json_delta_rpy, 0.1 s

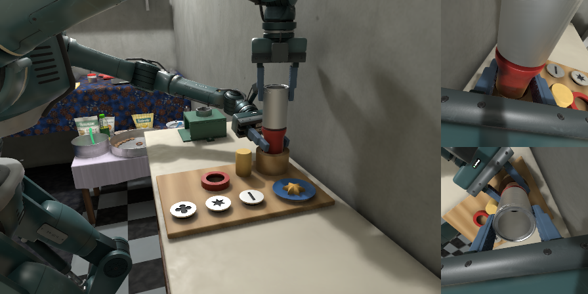R 586 -115 196, 0 0 -100, 93 -38 0, 56. L 587 -119 81, 13 -96 -26, -99 -13 0, 47. Base. Camera 265 -712 352, 28 88 -39, 95 -31 -3

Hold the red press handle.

{"right": {"grip": 0.45}, "left": {"grip": 0.35}}
